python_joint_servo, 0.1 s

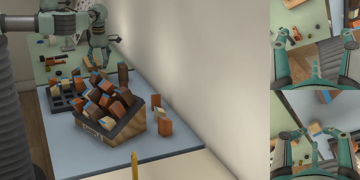R joints 85 25 -92 70 -125 102 -12, 601 -163 82, 0 0 -100, -90 -44 0, 50, tips 0 -33 147, 29 16 146, -28 16 147. L joints 105 19 -92 104 -111 109 -41, 446 34 241, 0 0 -100, 0 -100 0, 142, tips 0 82 147, 71 -41 147, -71 -41 147. Torso joints 339. Base. Camera 5 -1627 681, 42 80 -43, 87 -48 -5
right.servo_j([1.480, 0.429, -1.610, 1.229, -2.174, 1.773, -0.202])
right.gripper.move(0.050)
right.move_thumb(0.000, -0.033, 0.147)
right.move_index(0.029, 0.016, 0.146)
right.move_middle(-0.028, 0.016, 0.147)
left.servo_j([1.833, 0.334, -1.605, 1.810, -1.932, 1.901, -0.711])
left.gripper.move(0.142)
left.move_thumb(0.000, 0.082, 0.147)
left.move_index(0.071, -0.041, 0.147)
left.move_middle(-0.071, -0.041, 0.147)
torso.move(0.339)
base.move(0.000, 0.000, 0.000)

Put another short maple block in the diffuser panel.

right.servo_j([1.470, 0.429, -1.610, 1.226, -2.177, 1.764, -0.200])
right.move_index(0.028, 0.016, 0.147)
